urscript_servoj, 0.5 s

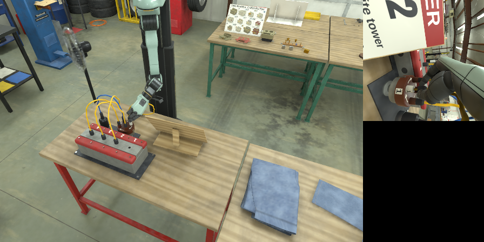R joints -12 13 111 -45 -83 -10, 638 -58 166, 5 -69 -72, 99 -4 11, 4, tips 18 38 149, 24 69 151, 8 54 75, -14 52 67. Torso joints 669. Base. Camera 1749 381 1186, -73 -8 -67, -9 100 -2
servoj([-0.2141, 0.2347, 1.9432, -0.7828, -1.4552, -0.1829])
rq_move(247)
set_thumb([0.018, 0.038, 0.149])
set_index([0.024, 0.069, 0.151])
set_middle([0.008, 0.054, 0.075])
set_ring([-0.014, 0.052, 0.067])
set_torso([0.669])
set_base([0.000, 0.000, 0.0000])

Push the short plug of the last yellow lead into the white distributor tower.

servoj([-0.2124, 0.2303, 1.9349, -0.7810, -1.4466, -0.1765])
rq_move(255)
set_thumb([0.023, 0.071, 0.137])
set_index([0.028, 0.037, 0.136])
set_base([0.000, 0.000, -0.0004])
